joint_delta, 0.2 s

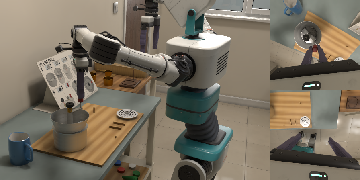R joints 134 38 -97 109 129 -98 72, 345 -140 356, 0 0 -100, 0 -100 0, 128. L joints 131 58 -122 106 -70 88 86, 431 313 229, 0 0 -100, 71 -71 0, 24. Torso joints 380. Base. Camera -384 1357 738, 44 -83 -34, -87 -49 5

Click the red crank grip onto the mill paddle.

R500499500499500500500500 L487500497499495490499477 B500500500
